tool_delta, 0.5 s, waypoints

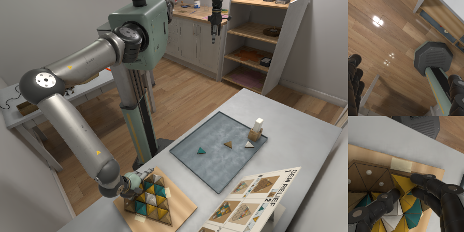R -204 740 367, 14 90 42, 41 -44 80, 16, tips 0 -17 144, 23 15 147, 0 16 147, -23 81 144. L 246 459 1272, 0 100 0, -26 0 -96, 126, tips 0 76 145, 23 -74 147, 0 -74 147, -23 -74 147. Base. Camera 1653, -5 68 73, 100 7 0

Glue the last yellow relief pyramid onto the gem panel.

R501490519495498502499t500499500i500501500m500501500r500498500 L500500500500500500500 B500500500
